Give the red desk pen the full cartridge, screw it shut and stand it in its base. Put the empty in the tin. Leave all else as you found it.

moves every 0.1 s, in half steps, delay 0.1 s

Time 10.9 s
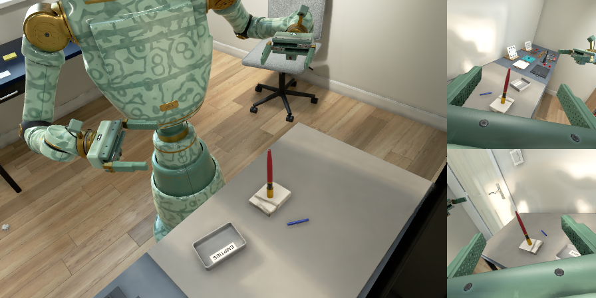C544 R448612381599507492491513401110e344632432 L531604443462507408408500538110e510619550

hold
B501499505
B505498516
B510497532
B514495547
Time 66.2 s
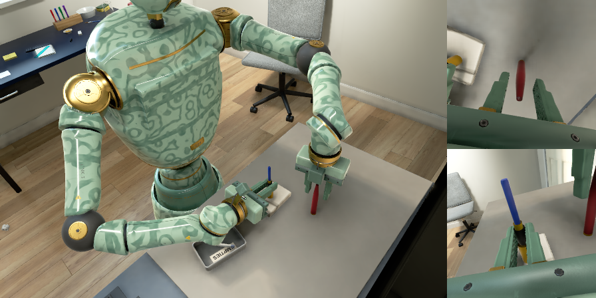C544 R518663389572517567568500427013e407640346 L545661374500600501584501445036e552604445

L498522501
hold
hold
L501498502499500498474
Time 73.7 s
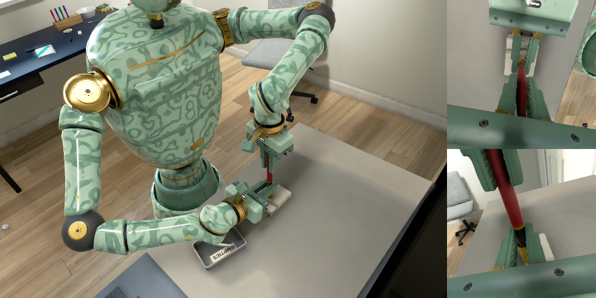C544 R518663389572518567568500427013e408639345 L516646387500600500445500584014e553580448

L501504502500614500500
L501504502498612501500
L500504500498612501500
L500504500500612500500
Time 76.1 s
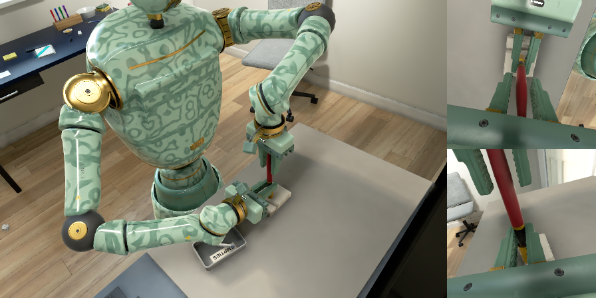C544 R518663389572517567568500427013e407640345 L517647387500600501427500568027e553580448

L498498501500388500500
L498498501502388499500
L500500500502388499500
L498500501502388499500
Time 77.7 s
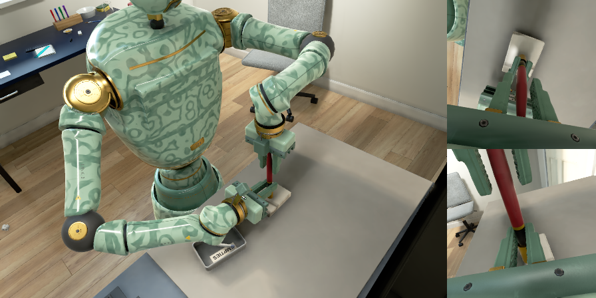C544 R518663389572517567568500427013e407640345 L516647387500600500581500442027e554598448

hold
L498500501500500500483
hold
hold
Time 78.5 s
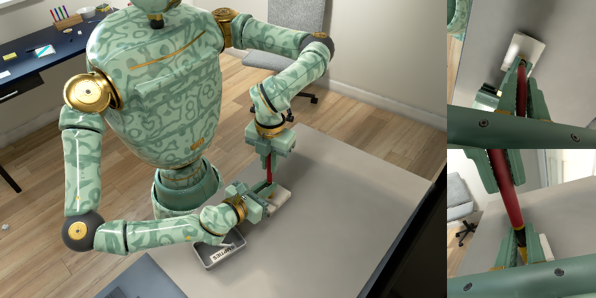C544 R518663389572517567568500427013e407640345 L517647387500600500580500440014e554599448

L498498501500608500500
L498498501498610501500
L499498502498612501500
L499500502498612499500
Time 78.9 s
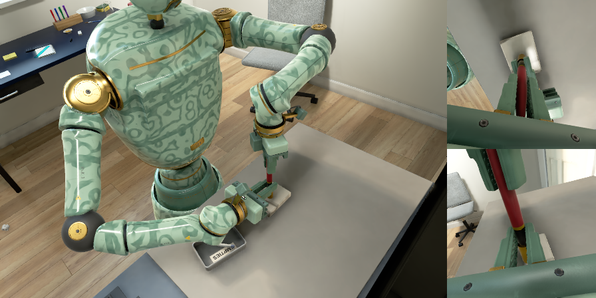C544 R518663389572517567568500427013e407640345 L517647387499600500514500401014e555594448

L498500501498612499500
L498498501499612498500
L498498501500612500500
L499500502498612501500
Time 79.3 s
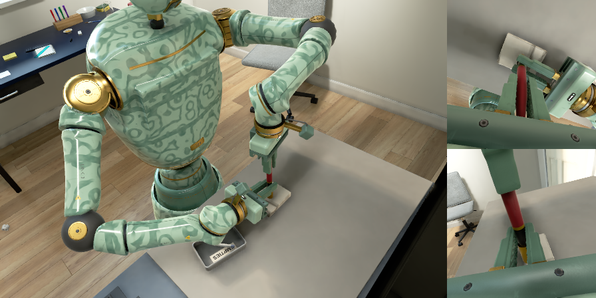C544 R518663389572517567568499427013e407640345 L516647387500600500436500423014e554588448

L499500502498612501500
L499500502498612501500
L498500501498612501500
L499500502498612501500
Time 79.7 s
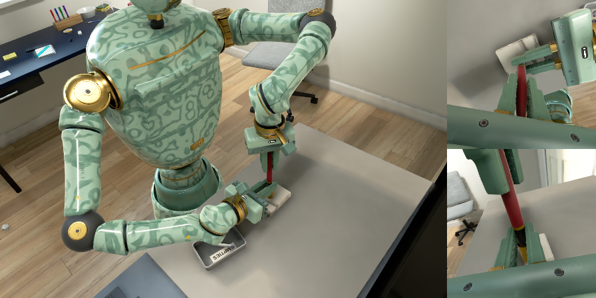C544 R518663389572518567568500427013e407640345 L516647387500600500400500495014e554584448

L499500502498612501500
L501500502500612500500
L500500500500612500500
L500500500500612500500
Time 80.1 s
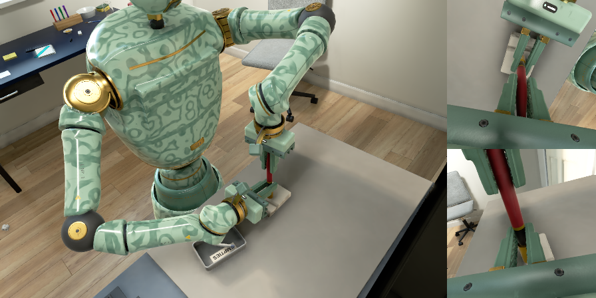C544 R518663389572518567568500427013e407639345 L516647387500600500429500571014e553580448

L499500502498612501500
L501500502498612501500
L501500502500612500500
L500500500500612500500
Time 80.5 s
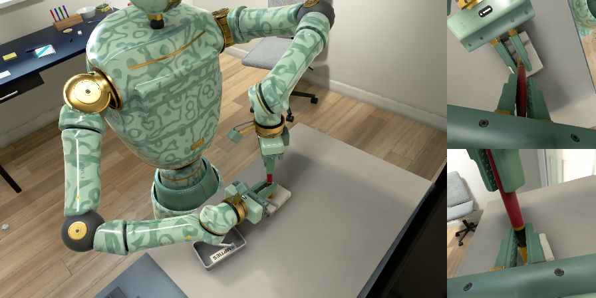C544 R518663389572518567568500426013e407640345 L516647387500600500505500600014e552577448

L500500500500612500500
L500500500500604500500
L498500501500566500500
hold
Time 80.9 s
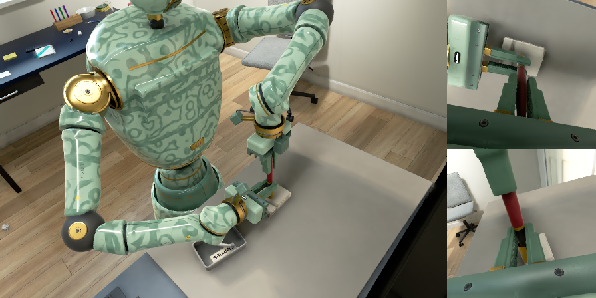C544 R518663389572517567568501426013e407640345 L517647387500600500573500569014e551575448

L498500501500504500500
hold
L500500500500500500513
hold
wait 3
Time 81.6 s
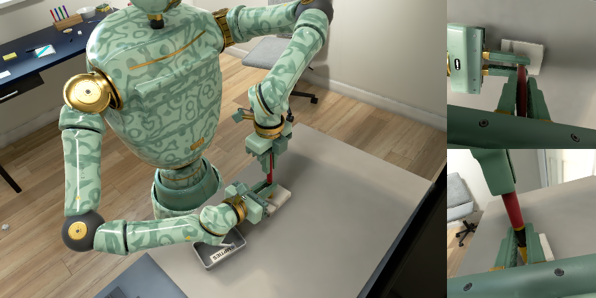C544 R518663389572517567568500426013e407640345 L516647387500600500576499565014e551575447

hold
L499498502500492500500
L499498502500454500500
L498498501500414500500e507516502
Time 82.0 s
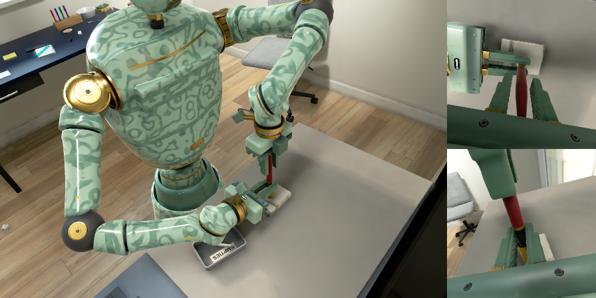C544 R518663389572517567568500427013e407640345 L517647387500600500574499567027e551575448

L498498501500394500500
L501500502500388500500
L501500502502386499500
L500500500502388499500
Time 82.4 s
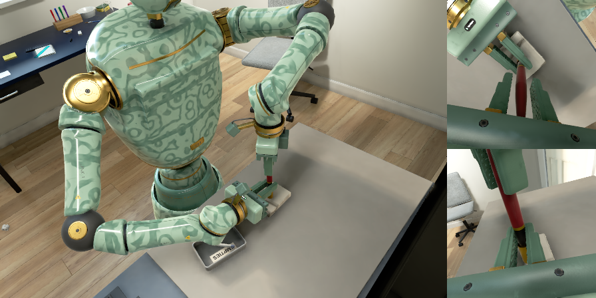C544 R518663389572517567568500427013e407640345 L516647387500600500512500599027e552578448

L498498501500388500500
L498498501500390500500
L499500502500388500500
L500500500502388499500
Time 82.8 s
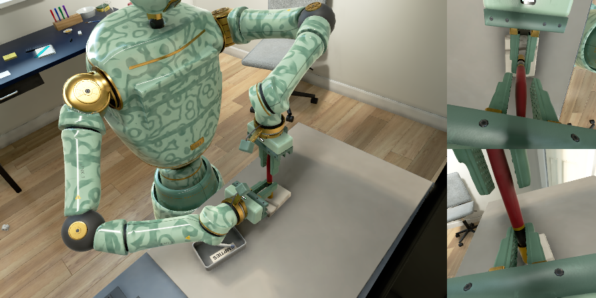C544 R518663389572517567568500427013e407640345 L516647387500600500434500576027e553580448

L500500500502386499500
L498498501502388499500
L498498501500390500500
L501500502499388498500
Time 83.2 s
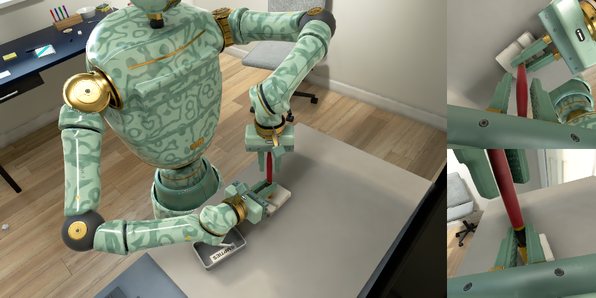C544 R518663389572517567568500427013e407640345 L516647387500600501400500502027e553583448

L501500502502388499500e504524499
L498498501502388499500
L498498501502388499500
L498498501502388499500
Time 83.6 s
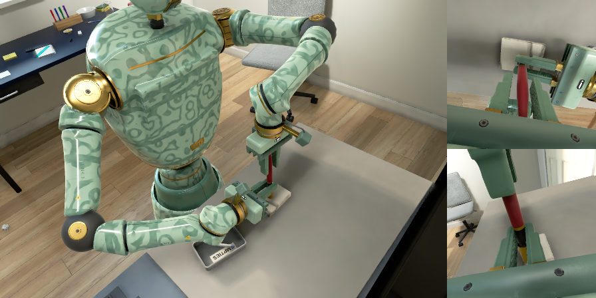C544 R518663389572517567568500427013e407640345 L517647387500600500431500428027e554588448

L500500500502388499500
L500500500500388500500
L499500502502388499500
L499500502502388499500
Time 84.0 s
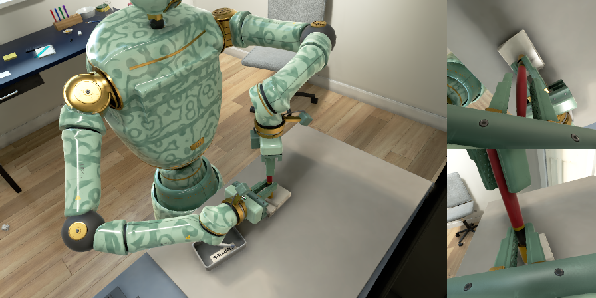C544 R518663389572517567568500427013e407640345 L517647387500600500507500400027e555592448

L500498500502388499500e498532499
L500498500502396499500
L498500501500434500500
L498500501500476500500
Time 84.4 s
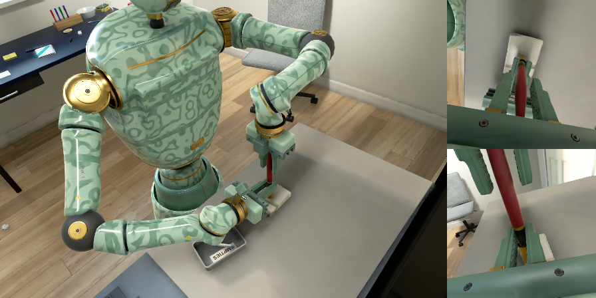C544 R518663389572517567568500427013e407640346 L517647387500600500577501436027e554598448

hold
L500498500500500500483
hold
hold
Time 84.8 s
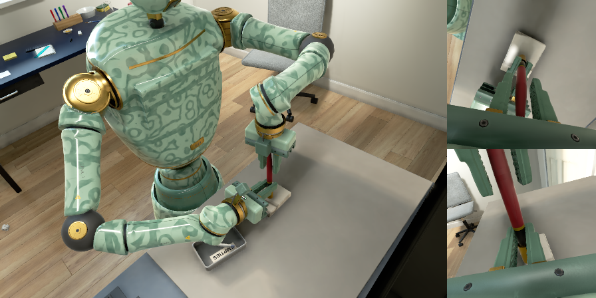C544 R518663389572517567568500427013e407640346 L516647387500600500584501445014e554599448

hold
L499500502499508498495
L499500502499546498500
L498500501500588500500
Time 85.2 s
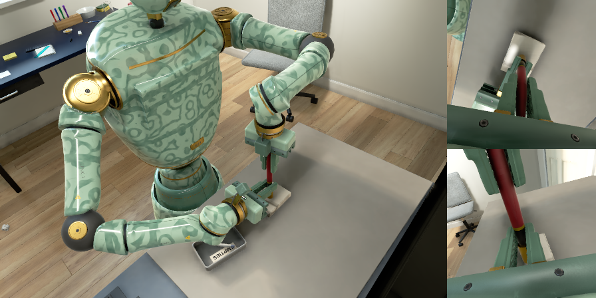C544 R518663389572517567568500427013e407640345 L516647387500600500580500440014e554599448

L500498500500608500500
L498498501498612501500
L499500502498612501500
L499500502498612501500
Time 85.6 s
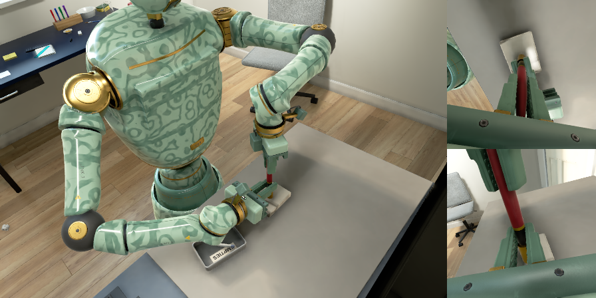C544 R518663389572517567568500427013e407640346 L517647387500600500514500401014e555594448

L499500502499610498500
L499500502499610498500
L498500501500612500500
L499500502500614500500
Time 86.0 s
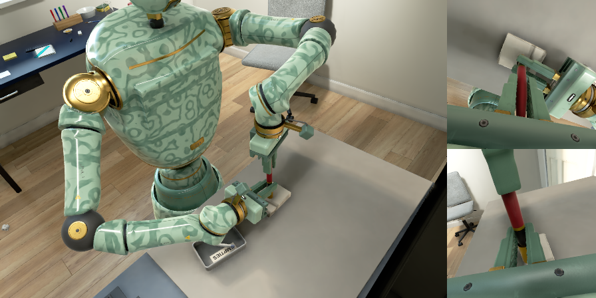C544 R518663389572517567568500427013e407640346 L517647387500600500436500423014e554588448

L499500502498612501500
L499500502498612501500
L499500502498612501500
L498500501500610500500
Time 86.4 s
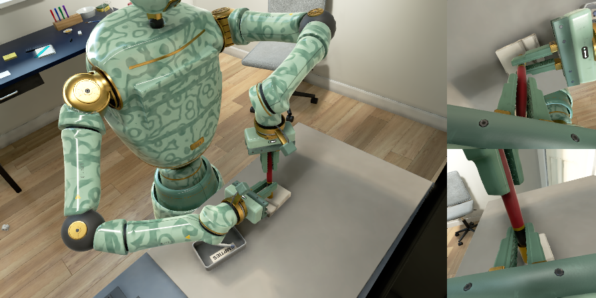C544 R518663389572518567568500427013e407639345 L517647387500600500400500496014e554584448

L498500501500612500500
L499500502498612501500
L501500502498612501500
L501500502500612500500
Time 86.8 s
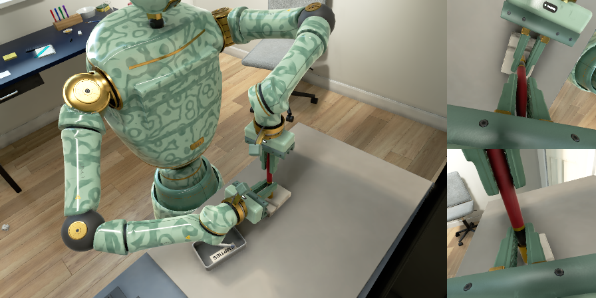C544 R518663389572518567568500427013e407639345 L516647387500600500429500571014e552580448

L501500502500612500500
L501500502500612500500
L501500502500610500500
L498500501500612500500
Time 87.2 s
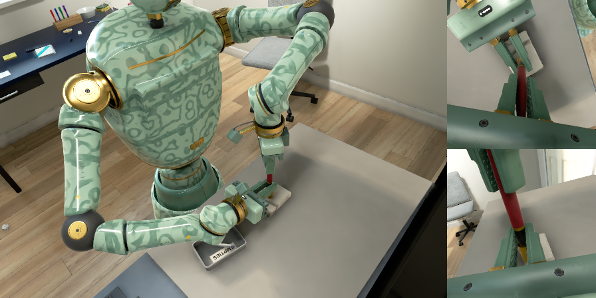C544 R518663389572518567568500427013e407639345 L517647387500600500505500600014e552577448

L498500501500612500500
L500500500501604502500
L501500502501564502500
L499500502500524500500
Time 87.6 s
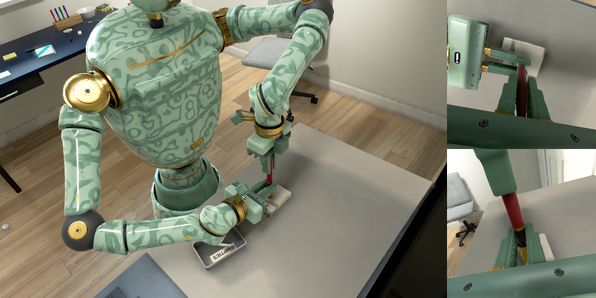C544 R518663389572517567568501426013e407640345 L517647387500600500573500569014e551575448

hold
hold
L500500500500500500513
hold
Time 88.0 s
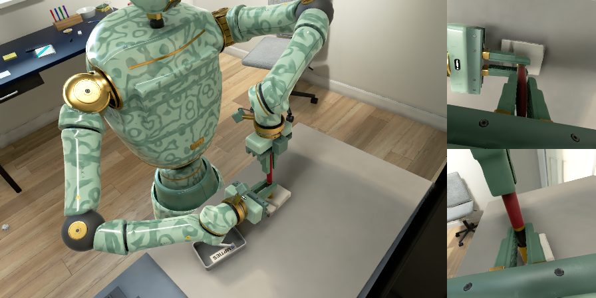C544 R518663389572517567568500427013e407640345 L516647387500600500576500565014e551575448

hold
hold
L498498501502492499500
L498498501502454499500
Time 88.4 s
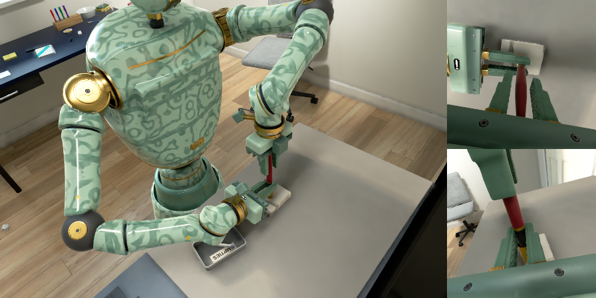C544 R518663389572517567568500427013e407640345 L517648387500600500576500565027e551575448

L498498501500412500500e507514502
L501500502500392500500
L501500502502388499500
L498498501500388500500
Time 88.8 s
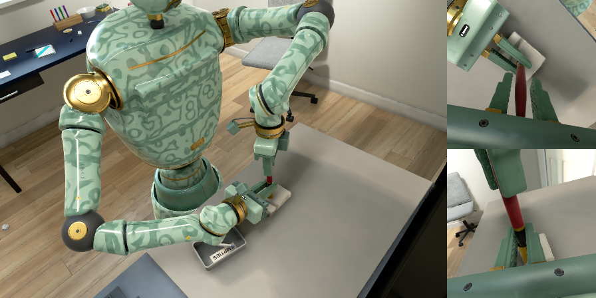C544 R518663389572517567568500427013e407640345 L517648387500600500522500598027e552577448

L498498501500388500500
L501500502500388500500
L500498500502388499500
L500498500502390499500
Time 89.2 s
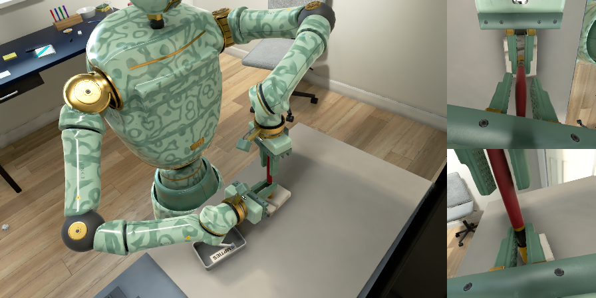C544 R518663389572517567568500427013e407640345 L517647387500600500442500582027e552579448

L498500501502390499500
L499500502500388500500
L500498500500386500500e507522504
L500498500502388499500
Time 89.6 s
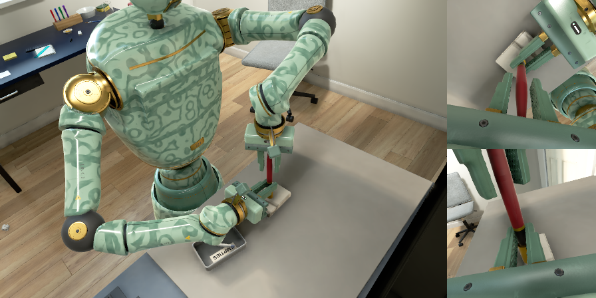C544 R518663389572517567568500427013e407640345 L517647387500600500401500512027e553582448

L500500500502390499500
L498500501501390498500
L499500502502386499500
L498500501500386500500
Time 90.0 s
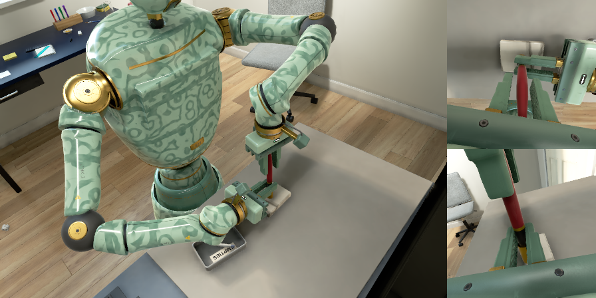C544 R518663389572517567568500427013e407640345 L517647387500600500424500435027e554586448

L500500500502388499500
L499498502502390499500
L498498501502388499500e502528499
L501500502502388499500
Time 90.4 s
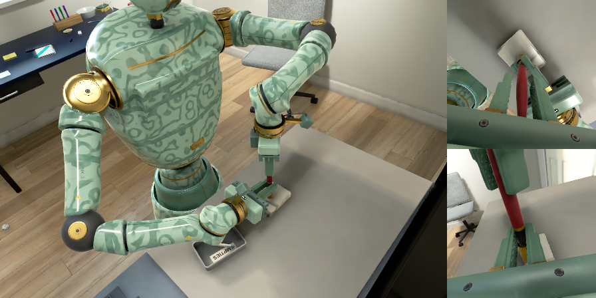C544 R518663389572517567568500427013e407640345 L516647387500600500496500400027e554591448

L500500500502388499500
L500498500502388499500
L498498501502396499500
L498500501500434500500
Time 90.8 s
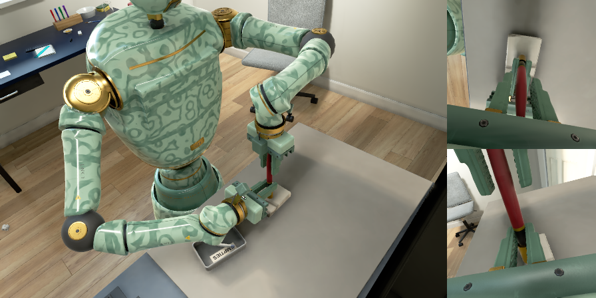C544 R518663389572517567568500427013e407640345 L517647387500600500571501430027e555596448

hold
hold
L501498502499500498483
hold
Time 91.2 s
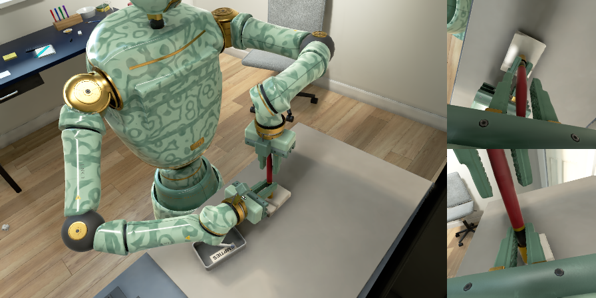C544 R518663389572517567568500427013e407640345 L516648387500600500583500445025e554599448

hold
hold
L500498500500508500495
L500498500500546500500
L498500501500588500500
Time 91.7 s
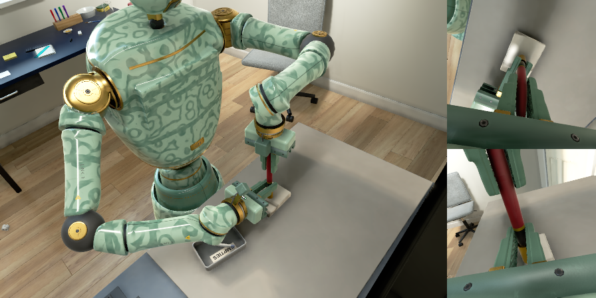C544 R518663389572517567568500427013e407640345 L517647387500600500582500443014e555598448

L498500501500608500500
L499498502498612501500
L499498502498614501500
L499498502498612499500
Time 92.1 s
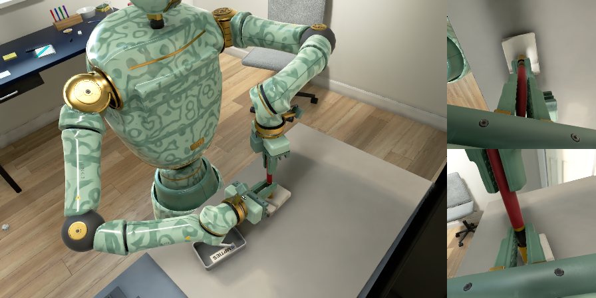C544 R518663389572517567568500427013e407640345 L517648387500600500524500403014e555593448

L498500501499610498500
L498498501500610500500
L499498502500612500500
L499498502498612501500
